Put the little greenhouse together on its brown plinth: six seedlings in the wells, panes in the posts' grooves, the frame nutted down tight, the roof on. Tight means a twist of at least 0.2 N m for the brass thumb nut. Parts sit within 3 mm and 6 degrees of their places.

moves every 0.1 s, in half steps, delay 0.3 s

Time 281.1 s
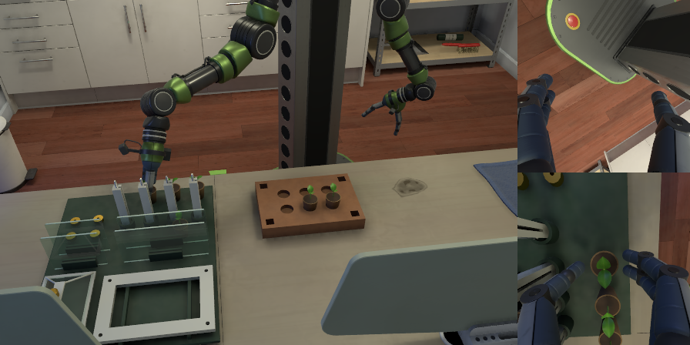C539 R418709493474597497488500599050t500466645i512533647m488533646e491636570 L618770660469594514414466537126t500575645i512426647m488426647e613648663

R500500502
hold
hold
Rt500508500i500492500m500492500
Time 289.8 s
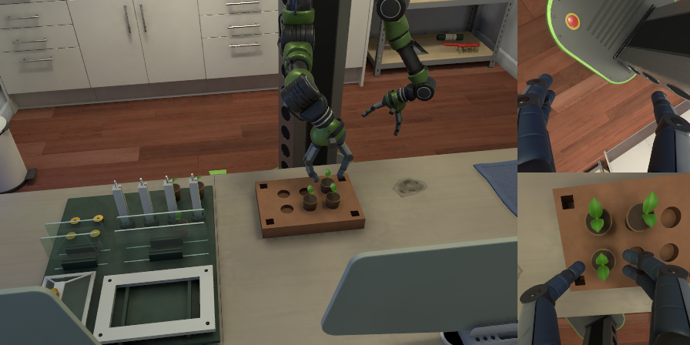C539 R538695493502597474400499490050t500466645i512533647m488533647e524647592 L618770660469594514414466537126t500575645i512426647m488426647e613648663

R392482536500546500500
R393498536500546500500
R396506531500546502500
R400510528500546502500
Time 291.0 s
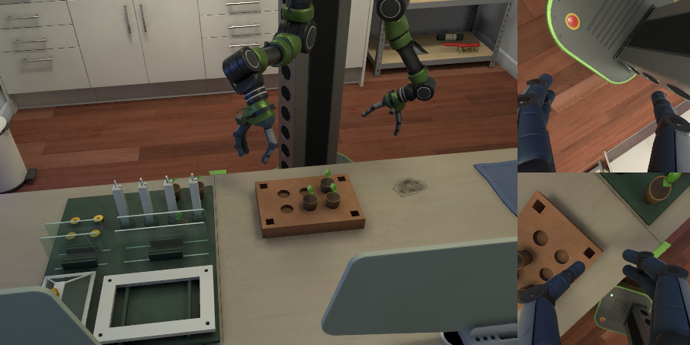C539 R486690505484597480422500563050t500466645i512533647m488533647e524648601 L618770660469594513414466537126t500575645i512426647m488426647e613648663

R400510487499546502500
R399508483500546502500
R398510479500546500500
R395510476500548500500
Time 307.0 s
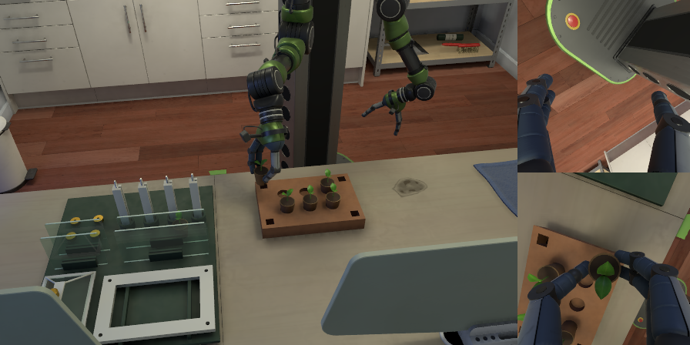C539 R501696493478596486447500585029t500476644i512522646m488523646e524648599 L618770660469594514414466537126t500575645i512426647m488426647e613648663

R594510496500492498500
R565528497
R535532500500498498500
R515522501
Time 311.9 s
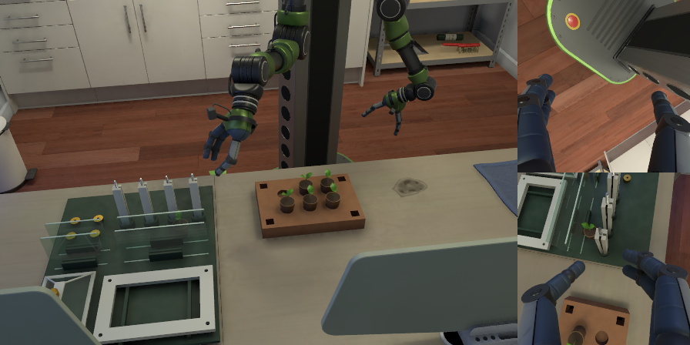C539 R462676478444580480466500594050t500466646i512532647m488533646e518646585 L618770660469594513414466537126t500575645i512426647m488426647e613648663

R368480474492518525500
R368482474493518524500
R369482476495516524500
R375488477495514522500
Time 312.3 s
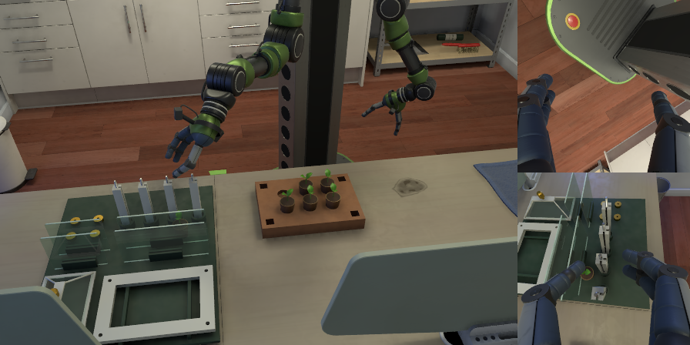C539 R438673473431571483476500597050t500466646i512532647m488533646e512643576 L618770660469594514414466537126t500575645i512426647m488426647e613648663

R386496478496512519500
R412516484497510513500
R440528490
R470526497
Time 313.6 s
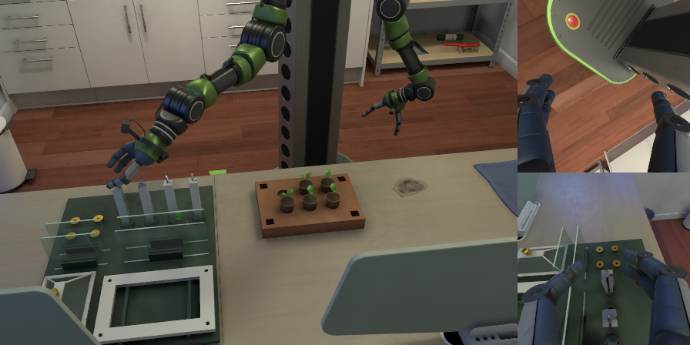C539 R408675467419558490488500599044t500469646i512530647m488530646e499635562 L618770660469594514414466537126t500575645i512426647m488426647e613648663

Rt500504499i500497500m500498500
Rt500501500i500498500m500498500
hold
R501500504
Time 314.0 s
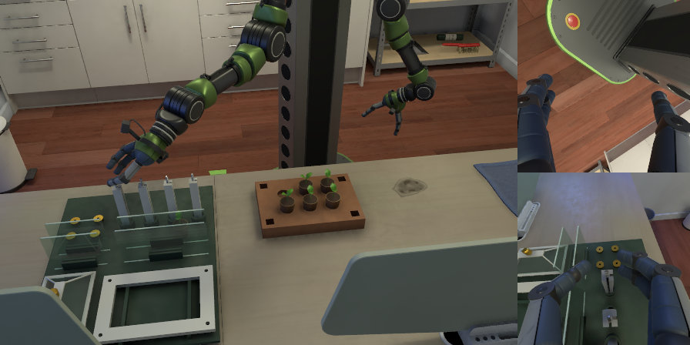C539 R408675467419558490488500599033t500475645i512524647m488525646e499635562 L618770660469594514414466537126t500575645i512426647m488426647e613648663

R501516504m500499500
R501536506500502502500
R501554504
R501562504
R501556504
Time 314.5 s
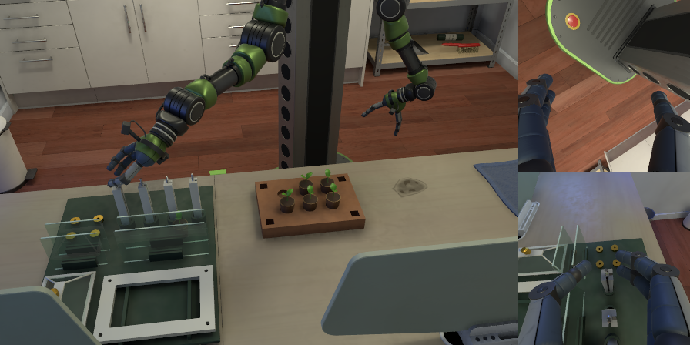C539 R408678468419558490488500599032t500475646i512524647m488524646e499635562 L618770660469594514414466537126t500575645i512426647m488426647e613648663

R503546503
R502526501
hold
R500502502
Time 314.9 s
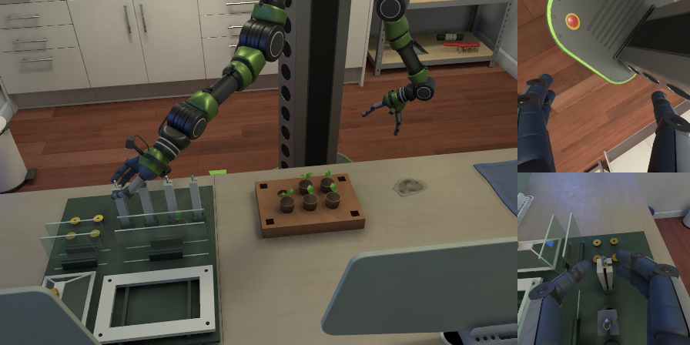C539 R408688468419557491489500599032t500475646i512524647m488524646e498634561 L618770660469594514414466537126t500575645i512426647m488426647e613648663

hold
hold
hold
hold
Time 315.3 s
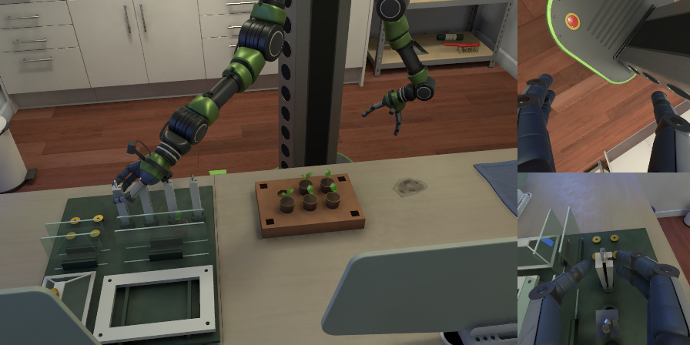C539 R408689468419557491489500599032t500475646i512524647m488524646e497634560 L618770660469594514414466537126t500575645i512426647m488426647e613648663

Rt500505500i500496500m500496500
Rt500506500i500495500m500490500
Rt500506500i500495500m500494500
Rt500506500i500495500m500495500
Rt500505500i500495500m500496500
Rt500502499i500499500m500499500
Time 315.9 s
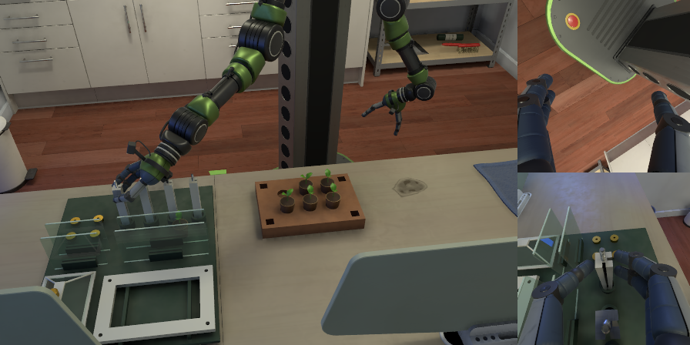C539 R408689468419557491489500599022t500480646i512520647m488518647e497634560 L618770660469594514414466537126t500575645i512426647m488426647e613648663

Rt500507497i500496498m500495498
Rt500512494i500491496m500490496
Rt500514494i500490496m500488496
R500496502t500514494i500489496m500487495
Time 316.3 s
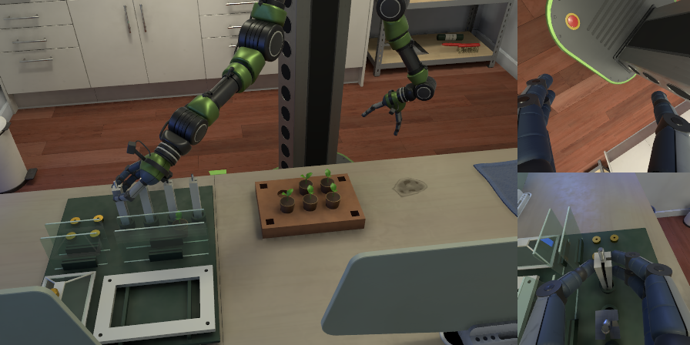C539 R408689468419557491489500599017t500483645i512517647m488517647e497634560 L618770660469594514414466537126t500575645i512426647m488426647e613648663

Rt500514494
Rt500515494i500488496m500486495
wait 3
R500476502
R501452504
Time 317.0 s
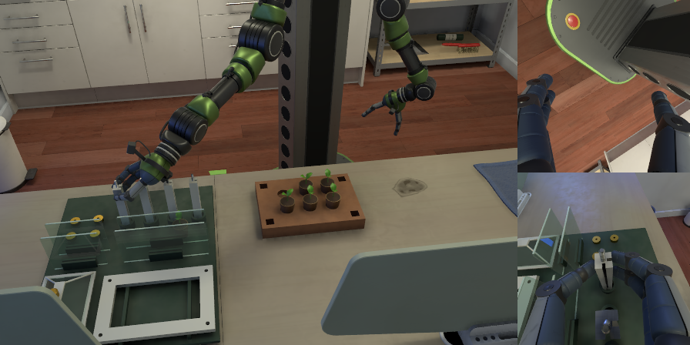C539 R408689468419557491489500599015t500485644i512516646m488516646e497634560 L618770660469594514414466537126t500575645i512426647m488426647e613648663

R501424504
R501402504
R500384502
R500374502
R500368502500498500500
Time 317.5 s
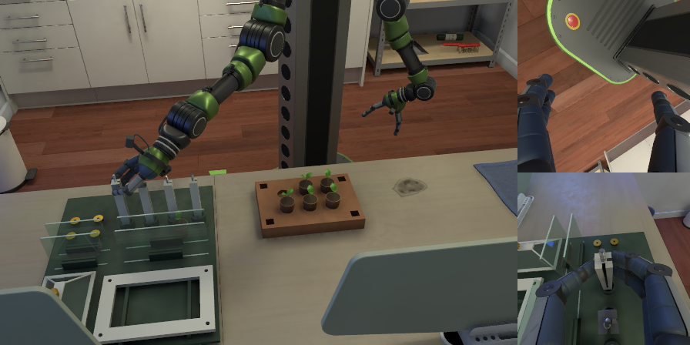C539 R408681468419557491489500599015t500485644i512516646m488516646e499635562 L618770660469594514414466537126t500575645i512426647m488426647e613648663

R505368503500494500500
R525374500500486500500
R552388496500478500500
R584416490500470500500
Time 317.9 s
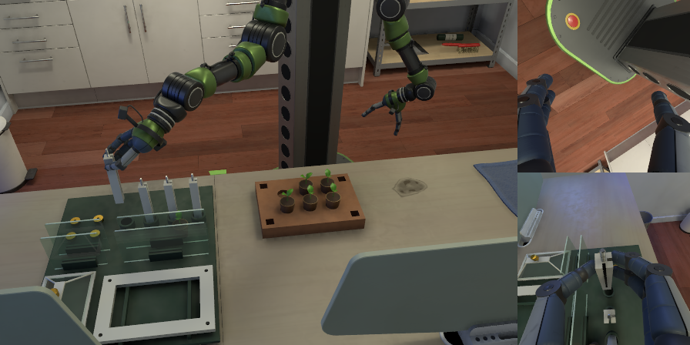C539 R408660468419558490488500599015t500485644i512516646m488516646e499635563 L618770660469594514414466537126t500575645i512426647m488426647e613648663

R608446486500468500500
R623474483500466500500
R629494481500464500500
R629506479500462500500
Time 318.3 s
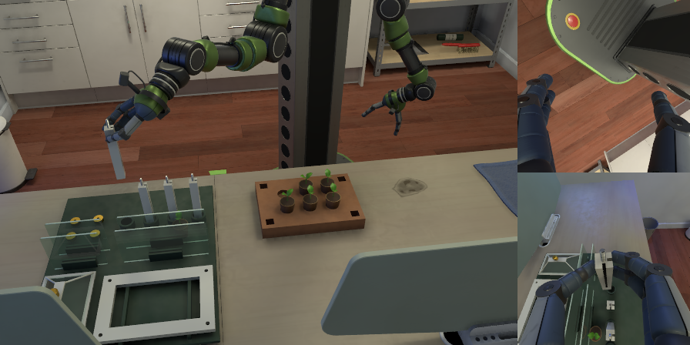C539 R418643466421558479475500597015t500485644i512516646m488516646e502637565 L618770660469594514414466537126t500575645i512426647m488426647e613648663

R627516482500462500500
R628520484500462500500
R627522488500460500500
R627522490500458500500t500514495m500486494
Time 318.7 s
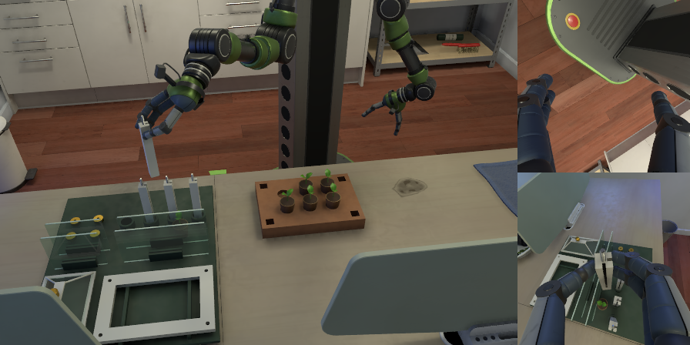C539 R440642462427557463455500589015t500485644i512516646m488516646e510641571 L618770660469594514414466537126t500575645i512426647m488426647e613648663

R628524492500458498500
R627526496500458498500
R626526501498458499500
R627528504498458500500
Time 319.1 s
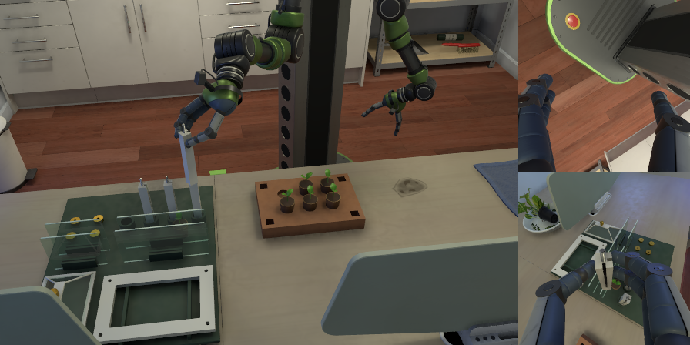C539 R462646459437557447435499576015t500484645i512516646m488516646e516644578 L618770660469594514414466537126t500575645i512426647m488426647e613648663

R627528506500458500500
R626532511500458500500
R625532513500458498500
R624534518500460498500
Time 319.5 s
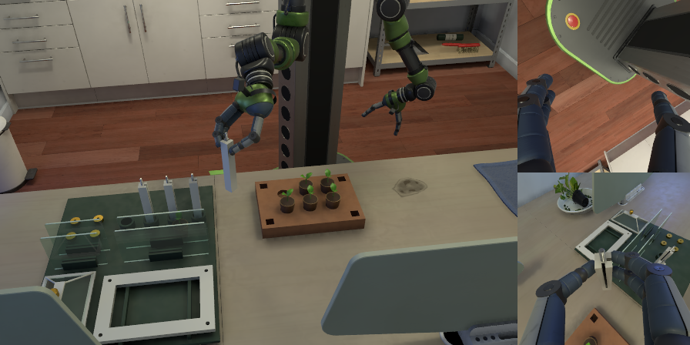C539 R484651458452557433419500558015t500484645i512516646m488516646e520646585 L618770660469594514414466537126t500575645i512426647m488426647e613648663

R623534522500460498500
R622536526500460500500
R620536529500460500500
R620538529500462500500
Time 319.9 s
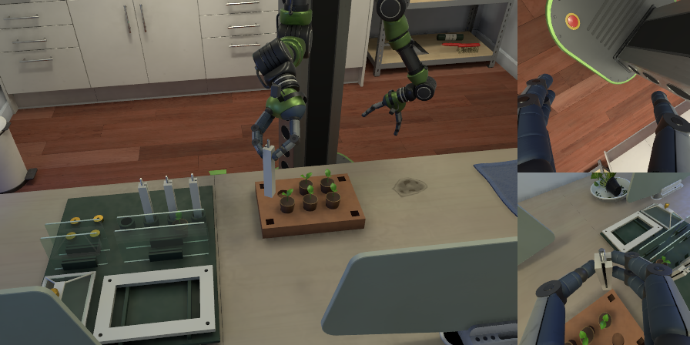C539 R506657460470557424407500537015t500484645i512516646m488516646e523647591 L618770660469594514414466537126t500575645i512426647m488426647e613648663

R620538529500462498500
R620538529500464498500
R618538529500466498500
R609544527500468500500
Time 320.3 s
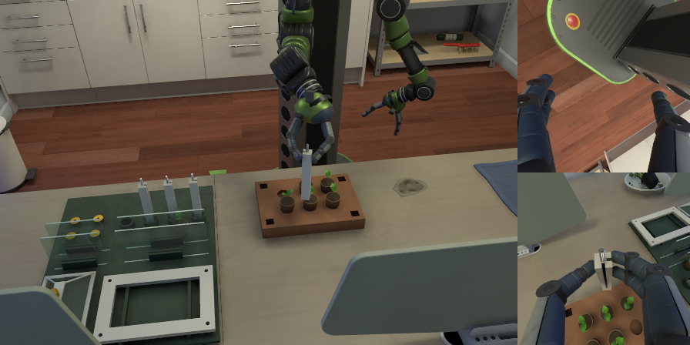C539 R527663464487557419401499515015t500484645i512516646m488516646e525648597 L618770660469594514414466537126t500575645i512426647m488426647e613648663

R596550524500472500500
R568554519
R542552511500490500500
R518536506
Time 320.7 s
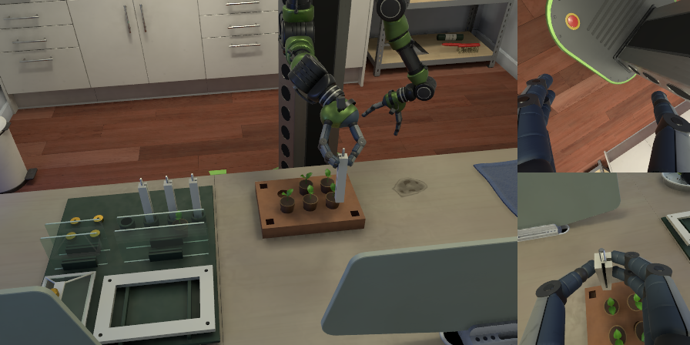C539 R548670468504557418400500495015t500484645i512516646m488516646e525648599 L618770660469594514414466537126t500575645i512426647m488426647e613648663

R507518504
hold
R499500502
hold
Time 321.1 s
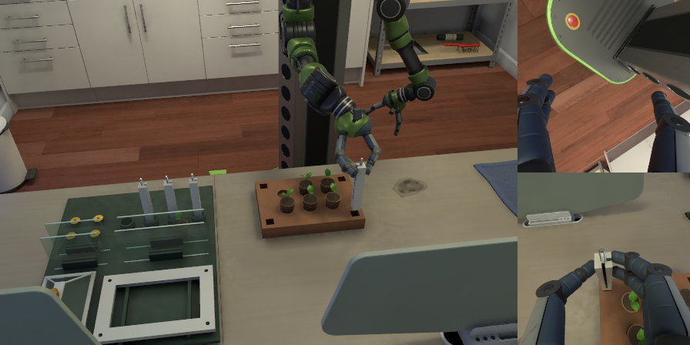C539 R555679470508557418401499489015t500484645i512516646m488516646e525648600 L618770660469594514414466537126t500575645i512426647m488426647e613648663

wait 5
R498500500
R498504500
R498510500
R498512500
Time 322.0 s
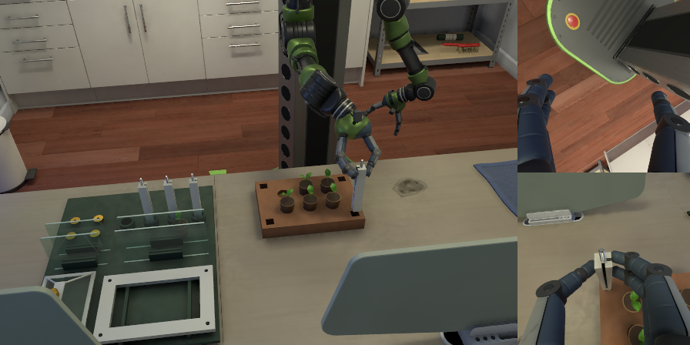C539 R555679470509557418401500489015t500484645i512516646m488516646e525648600 L618770660469594514414466537126t500575645i512426647m488426647e613648663

R498512500499500502500
R498512500
R500512502
R500512502500500500500
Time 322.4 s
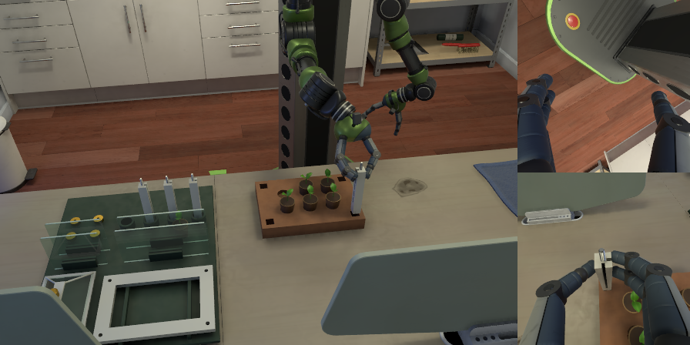C539 R555681470509557418401499489015t500484645i512516646m488516646e525648599 L618770660469594514414466537126t500575645i512426647m488426647e613648663

R500512502
R499514502
R499514502
R499514502
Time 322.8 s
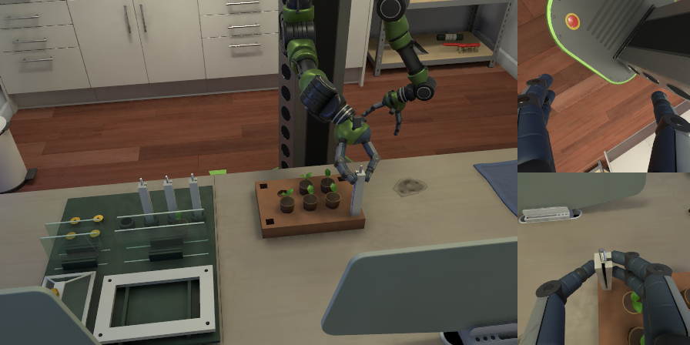C539 R555683470508557418401499489015t500484645i512516646m488516646e525648599 L618770660469594514414466537126t500575645i512426647m488426647e613648663

R500512502
R500512502
R500512502
R499514502
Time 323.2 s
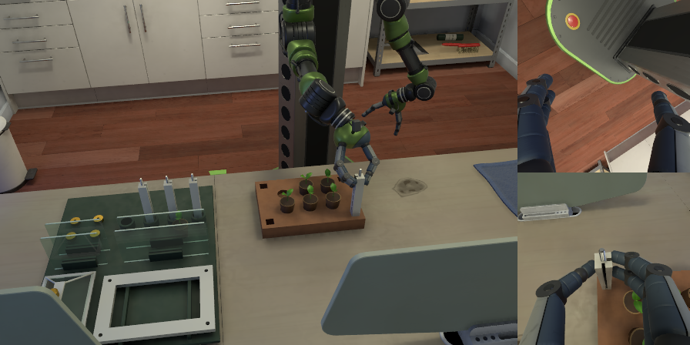C539 R555686470508557418401499489015t500484645i512516646m488516646e525648599 L618770660469594514414466537126t500575645i512426647m488426647e613648663

R499512502
R499510502
hold
hold
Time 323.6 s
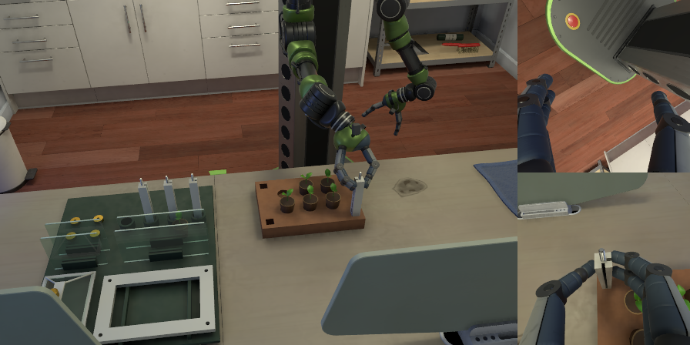C539 R555689470508557418401499489015t500484645i512516646m488516646e525648599 L618770660469594514414466537126t500575645i512426647m488426647e613648663

Rt500512495i500490496m500487495
Rt500506498i500495498m500494498
Rt500499500i500501500m500501500
Rt500498500i500502500m500502500
Rt500497500i500503500m500503500
Rt500496500i500504500m500504500
R500498500t500494500i500505500m500506500
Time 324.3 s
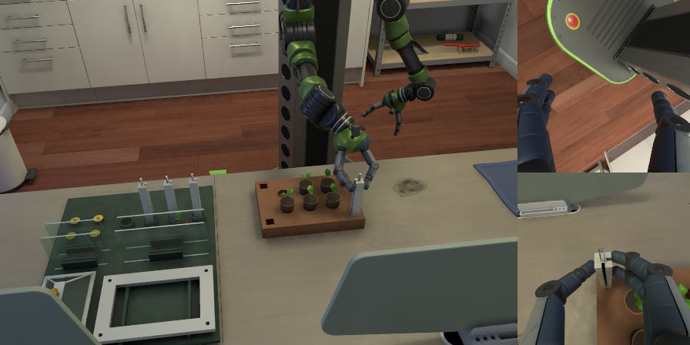C539 R555689470508557418401499489018t500482645i512518646m488517646e525648599 L618770660469594513414466537126t500575645i512426647m488426647e613648663

hold
Ri500503500
hold
hold
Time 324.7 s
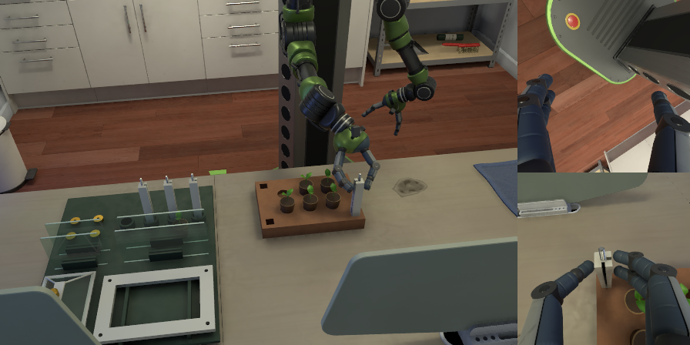C539 R555689470508557418401499489028t500477645i512522646m488522646e525648599 L618770660469594514414466537126t500575645i512426647m488426647e613648663

Rt500499500
hold
R499484502
R499462502
R493436504
R485414506
R461408509500508500500
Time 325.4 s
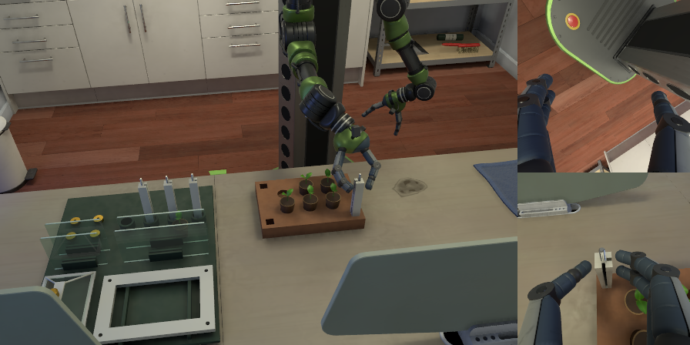C539 R555688470508557418401499489032t500475645i512524646m488524646e525648599 L618770660469594514414466537126t500575645i512426647m488426647e613648663

R432414516500518500500
R405434523500528500500
R388456529500534500500
R380476531500540498500
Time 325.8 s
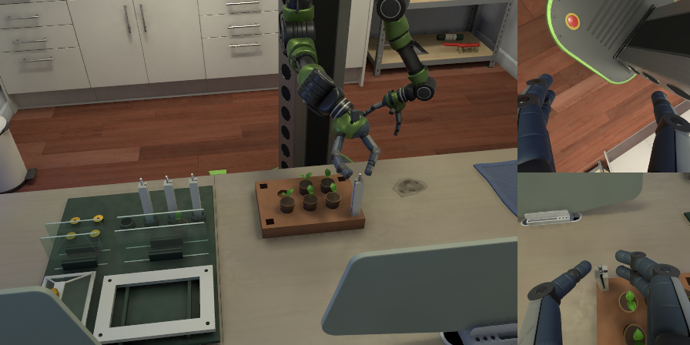C539 R551675471506557418400499491032t500475645i512524646m488524646e525648601 L618770660469594514414466537126t500575645i512426647m488426647e613648663

R376490532500544500500
R378498529500546500500
R377504526500546500500
R380508521500546500500
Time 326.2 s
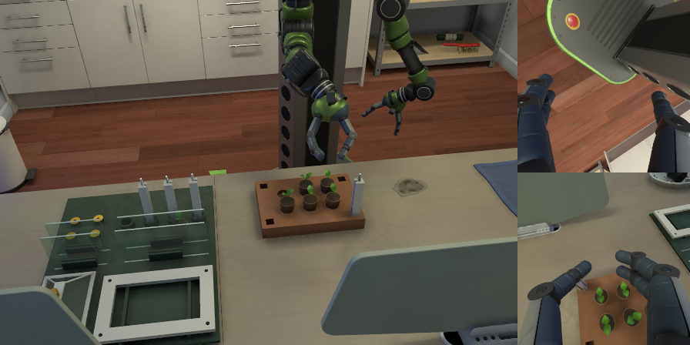C539 R532667475490557419401500511032t500475645i512524646m488524646e526648608 L618770660469594513414466537126t500575645i512426647m488426647e613648663

R381510518500546500500
R382508512500546500500
R383508508499546502500
R384508503499548502500
